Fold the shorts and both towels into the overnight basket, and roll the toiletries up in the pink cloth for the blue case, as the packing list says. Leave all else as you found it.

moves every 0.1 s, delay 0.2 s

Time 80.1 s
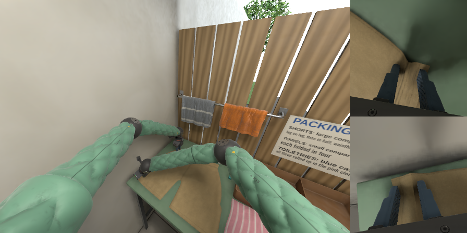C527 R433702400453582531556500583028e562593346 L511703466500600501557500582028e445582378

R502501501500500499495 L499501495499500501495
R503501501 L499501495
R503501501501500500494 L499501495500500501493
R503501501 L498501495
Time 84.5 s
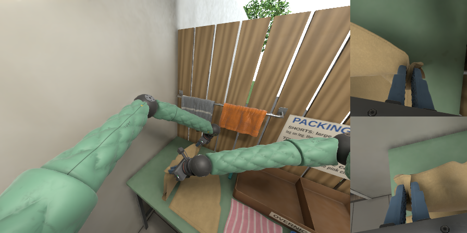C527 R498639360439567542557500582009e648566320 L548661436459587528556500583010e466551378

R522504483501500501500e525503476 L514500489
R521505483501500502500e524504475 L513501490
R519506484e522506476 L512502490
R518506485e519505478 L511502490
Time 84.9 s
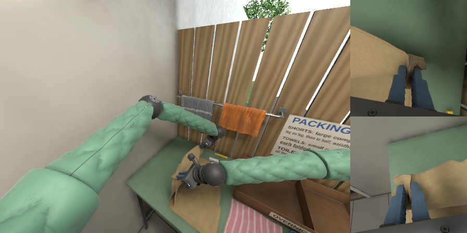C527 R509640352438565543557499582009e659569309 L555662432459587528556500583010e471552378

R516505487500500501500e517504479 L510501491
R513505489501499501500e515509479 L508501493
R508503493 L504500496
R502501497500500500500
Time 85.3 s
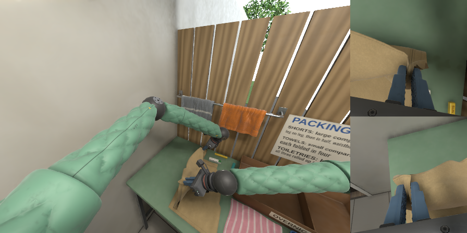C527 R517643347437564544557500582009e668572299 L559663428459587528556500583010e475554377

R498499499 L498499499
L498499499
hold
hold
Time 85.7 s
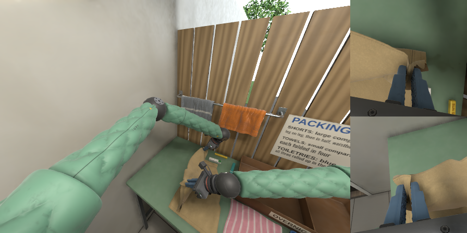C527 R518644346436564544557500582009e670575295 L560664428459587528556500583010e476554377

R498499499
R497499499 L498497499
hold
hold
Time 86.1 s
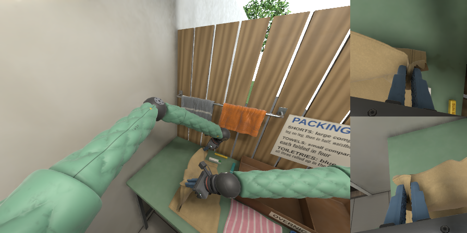C527 R518644346436564544557500582009e670575295 L560664428459587528556500583010e476554377

R498499499
hold
hold
hold
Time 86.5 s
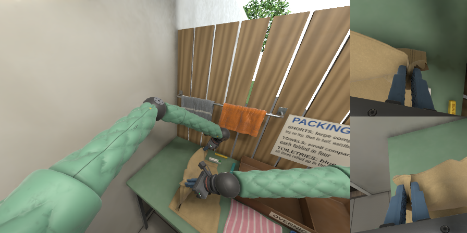C527 R518644346436564544557500582009e670575296 L560663428459587528556500583010e476554377

hold
hold
hold
R489495505501500501500 L495497502501500501500
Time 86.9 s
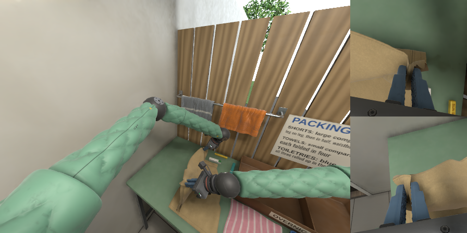C527 R518644346436564544557500582009e670575296 L560663428459587528556500583010e476554377

R480491511 L491496505
R475489515501500502500e483500521 L488495507501500501500
R473489515502500503500e483501520 L488495508501500502500
R474490514502500503500 L488495508502500502500
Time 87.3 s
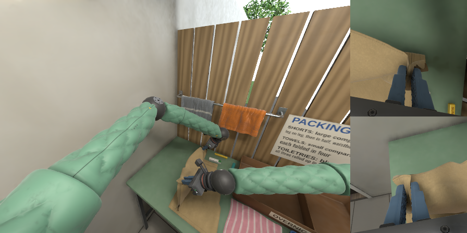C527 R512642349436562544557500582009e667576299 L558663429458586529556500583010e475554377

R476491513503500503500 L489495507502500502500
R479492511503500503500e488518509 L490496506502500502500
R483495508502500503500e492527502 L492497505502500502500
R486496505502500504500e496529497 L493497503502500502500
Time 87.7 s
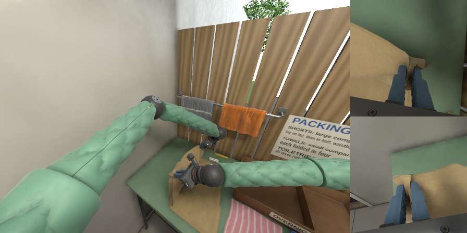C527 R503639356433558546557500582009e660579307 L554662432455584530556500583010e474552377

R491498503503500504500e498525494 L495497502502500502500
R495502500504500505500e502529487 L497499501502500503500
R499506497504500506500e505537479 L499502499502500504500
R503512495504500506500e507543472 L500504498503500504500
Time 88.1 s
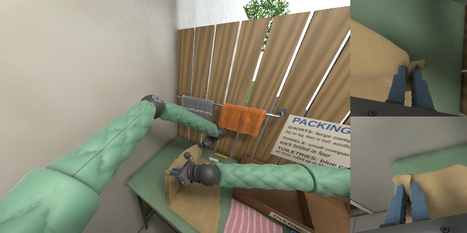C527 R498637358430553548556500583009e658590306 L552661434452582533556500583010e474551377

R505516493504500505500e507545468 L501506498503500503500
R507518492504500505500e506544464 L501506498502500503500
R506515492503500505500e505535468 L501505498502500503500e511521498
R503509495e503521480 L500503498
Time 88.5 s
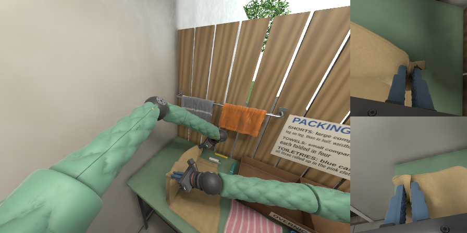C527 R500643356426544551557500582009e660608295 L552664434448578535556500583010e478553376

R499503498
hold
hold
hold
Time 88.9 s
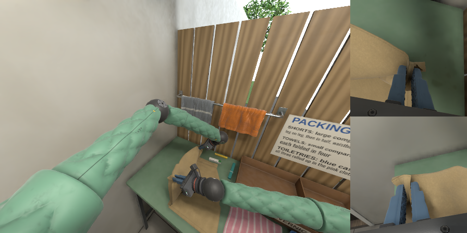C527 R501647355425541552557500582010e661619286 L552665434446576536556500583010e479556376

hold
hold
hold
hold
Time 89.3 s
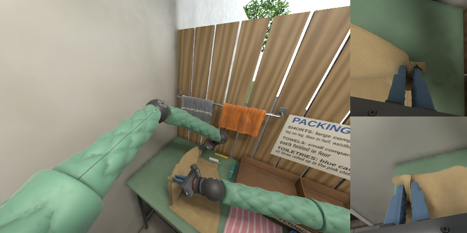C527 R502647355425541552557500582010e661619286 L553666434446576536556500583010e480556376

hold
hold
hold
hold
hold
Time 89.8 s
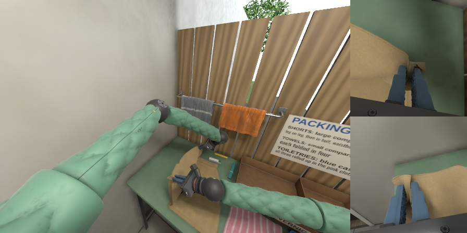C527 R502647355425541552557500582010e661619286 L553666434446576536556500583010e480556376

R503502495e503503492 L502499497
R508506492e506510482 L504501495500500499500
R512510489e507513476 L506502494
R513511489500500499500e507513475 L507503494499501499500
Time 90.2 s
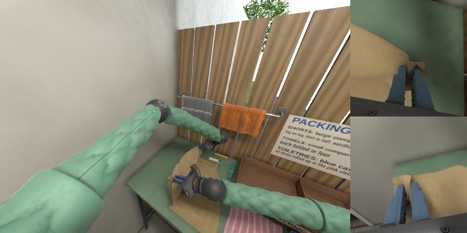C527 R502647355425541552557500582009e661620284 L553666434446576536556500583010e480557376

R513512489e507512475 L508503493
R514513488e508510474 L507505493
R516514487e509508471 L508506493500500499500
R516515486500500499500e509507471 L509506493
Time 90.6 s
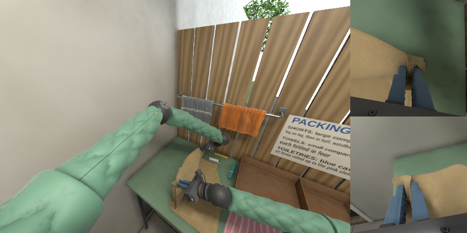C527 R508652351425542551556500583010e664627273 L556668431448577536557500582010e482558376

R518517485e508508468 L510507492499500499500
R518517485499500499500e507510466 L511507491
R519518485e508506467 L511507492499500499500
R519519484 L511508491
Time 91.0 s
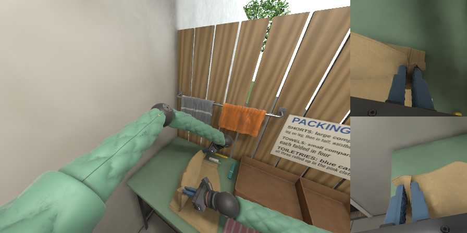C527 R516659345425542551557500582010e668632259 L561671429448578535557500582010e486561374

R519520484500500499500 L511510491499501498500
R518519485499500498500e510494477 L511510491499501497500
R518519485e509493479 L511510492499500497500
R518520485499500498500e511489483 L511511492498500497500
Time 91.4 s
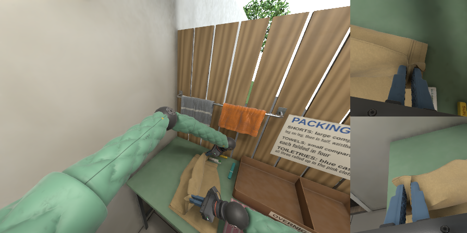C527 R524667339426543551557500582010e671633245 L566675426450579535557500582010e489565373

R518520485 L511512491498500497500
R518520486499500498500 L511512491498500497500
R517519486 L511511492499500497500
R515518486499500499500 L510511493499500497500
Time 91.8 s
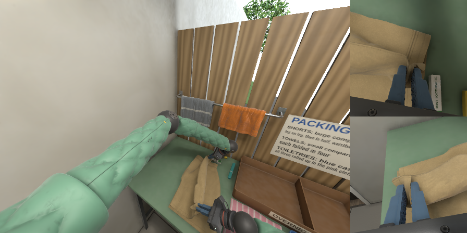C527 R533676333427546551557499582010e675631235 L571681422453582532557500582010e492570372

R514517487499499499500 L509511493498501497500
R513516488499499498500 L508510494498501497500
R512515489499500498500e505493493 L507510494
R510514489e504495492 L507509493499500498500
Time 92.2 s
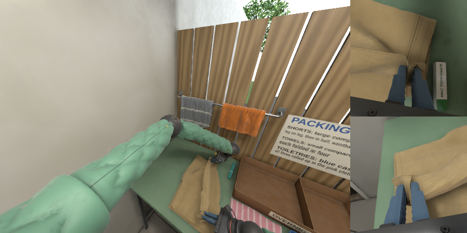C527 R540685328427548550556500583010e678627229 L576686420456585530557500582010e494574371

R509512490499500499500e504493497 L507508494499500498500
R508510492 L505506496
R504507495 L502504497500500499500
hold
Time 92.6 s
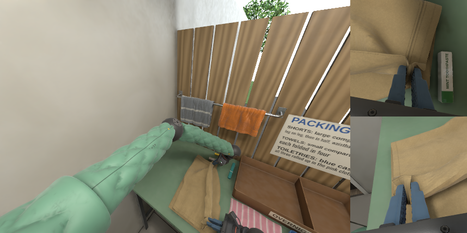C527 R545691324429549549557499582010e679625224 L579691417458586529557500582010e497578369

hold
hold
hold
hold
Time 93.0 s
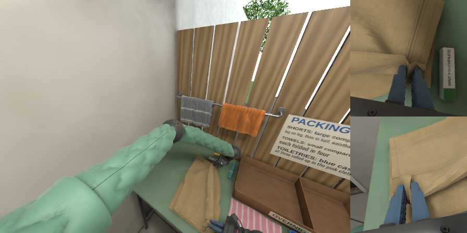C527 R547693324429550549557500582010e680625223 L580692417459587528557500582010e497579369

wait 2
R495499500 L497499501
R491499503 L495499502
R490500504 L495499503
R491500503499500500510 L496499502500500500510
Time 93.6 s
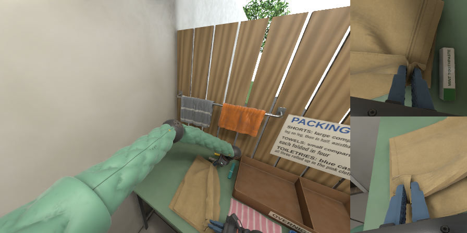C527 R546693324429550549557499582010e679625224 L580692417459587528557500582010e497579369

R492499499499500500507 L498499502500500500506
R493498496500500500527 L500499503500500500530
R495498494 L502498504
R496498492 L504497503500500499500
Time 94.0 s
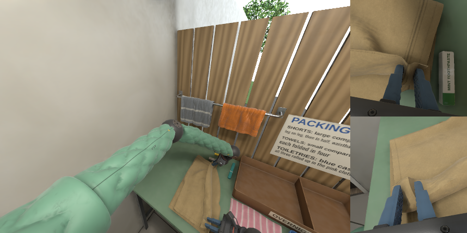C527 R543693325429550549557500582020e678628225 L579693418459587528557500582019e496580369

R501496491 L505494499499500498500
R506494491 L506491496498500497500
R509493492499500499500 L506489495498500497500
R508493493498499498500 L505489494498500497500
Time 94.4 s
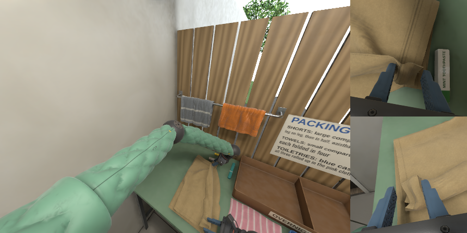C527 R543693322429550549557500582040e677629223 L581692419460587527557500582040e498580369

R507493493498499497500 L505490495498500497500
R507493493498500497500 L504490496498500497500
R507491493499500497500 L504489496498500497500
R507491493499500497500e508483503 L503488496499500497500
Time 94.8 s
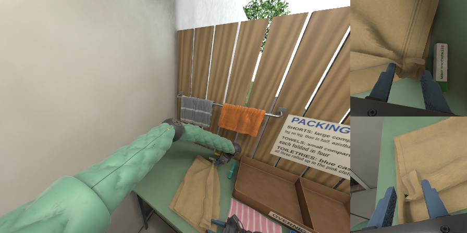C527 R547690320430553547556501583040e681623221 L584688418464590525557500582040e496578370

R506492493498500498500 L503489495499500498500
R505491494498500498500 L502490496498500498500
R504491495499500498500 L501491497498500498500
R504491495499500498500 L500491498499500498500
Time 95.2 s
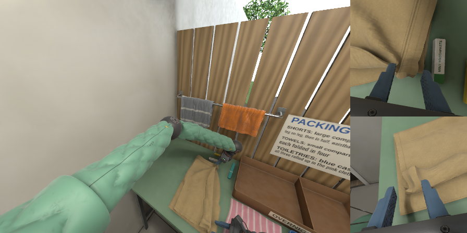C527 R551687317432557546556500583040e683618220 L586684416467592523557500582040e495576371

R504492495499500498500 L500492497499500498500
R503492495499500498500 L500492497499500498500
R502492496499500498500 L500492498499500498500
R502493497499500498500 L499492499499500498500
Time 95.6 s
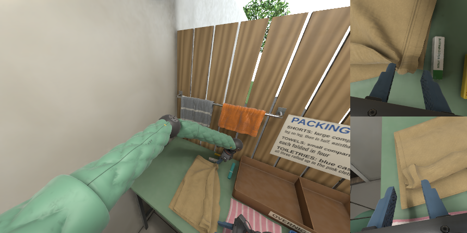C527 R553684316433559545556500583040e685614219 L586682415470593521557500582040e493574372

hold
hold
hold
L499498499
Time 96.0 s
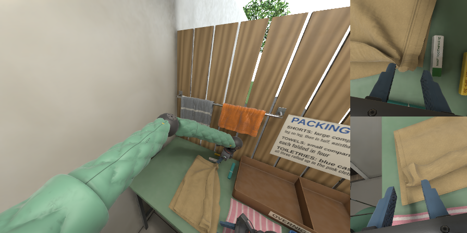C527 R555682315435561545556500583040e686611218 L587679415472594519557500582040e491573372

R498499499499500500504 L498498498500500500504
R495499504498500497500 L494499497499500499500
R492499509496500494510 L489500497498500497509
R490500513495500493500 L486500496497500496500
R490501514495500492506 L485500495497500495506
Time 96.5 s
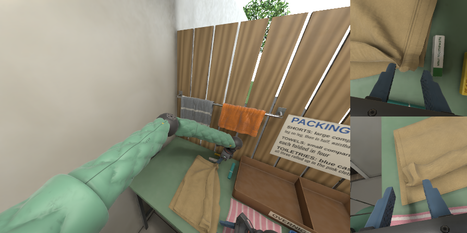C527 R554682316436563544556500583044e686612220 L586679415472594519557500582044e490573373

R489501515494500491500e492511535 L485501494497500495500
R489500517493500490507 L484502493496500494508
R489501518493500489500 L483503493496500494500
R489501518492500488508 L481504493496499494507
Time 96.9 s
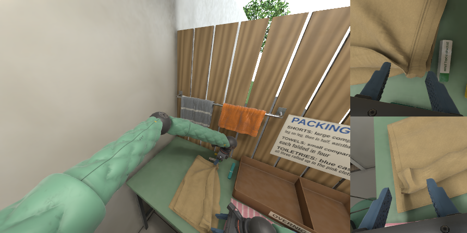C527 R550683322444573538556500583056e683618231 L580680413479597515557500582055e480572376

R488501519492500488500 L481505492496500494500
R488500519492500488508 L482505492495500493508
R488501519491500487500 L482506491495500493500
R488500519491500486506 L481507491495500493507
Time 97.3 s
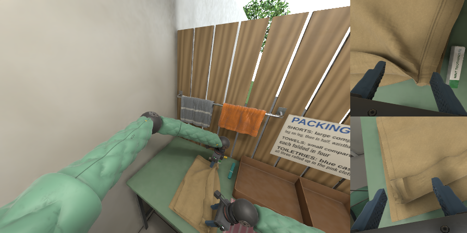C527 R546683330456585529556500583071e676624248 L573682410487599509557500582070e468574378

R489500518492500487500 L482507491495500494500
R489500518492500488500 L482506492496500494500
R488504519493500489500 L482507491497500495500
R487507520494500490500 L481508490497500496500
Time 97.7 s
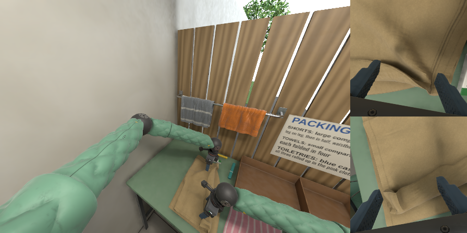C527 R542684338474595518556500583085e667627268 L566686406497600502556500583085e455577379

R488511520494500491500e473502537 L482509490498500497500
R489514518494500492500 L483509491498500498500
R491515515495500492500 L486510493498500498500
R493516509496500493500 L490510494498500497500
